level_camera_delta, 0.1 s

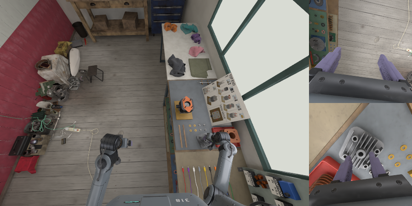R 451 928 67, 0 100 0, -86 0 51, 44. L -203 720 26, 0 100 0, -100 0 -3, 94. Base. Head -2 66. Camera 1008, 0 92 40, 100 0 0

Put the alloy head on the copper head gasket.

R499505500500501500500 L500500500 B500500500
